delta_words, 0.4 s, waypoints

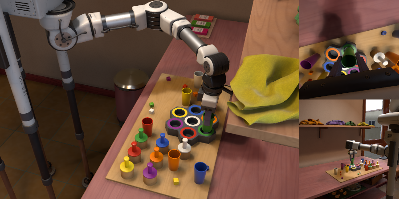R 205 782 873, 0 100 0, -32 0 -95, 40. Base. Camera 888, 0 62 78, 100 0 0

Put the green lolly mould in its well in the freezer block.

R left 1 down 21 away 4 tipaway 0 close 3 B500500500
